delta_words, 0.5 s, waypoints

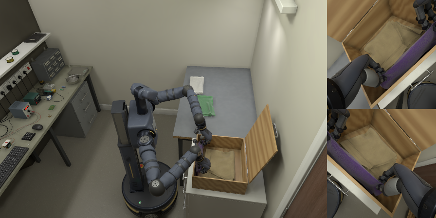R 159 1389 943, -29 96 6, 96 28 3, 3, tips 16 37 125, 22 54 126, 5 55 126, -12 47 122, -28 49 110. L 198 1389 1150, -29 96 5, -88 -29 38, 2, tips 16 -36 125, 21 -52 126, 5 -54 127, -13 -47 122, -28 -49 110. Base. Camera 1517, -4 67 74, 100 7 0

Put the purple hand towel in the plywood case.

R right 69 down 53 near 13 tipleft 1 close 3t504540478i497476488m499486493r500501500l500500500 L right 69 down 53 near 13 tipaway 0 close 2t505459478i497526487m500515493r500500500l500500500 B500500500
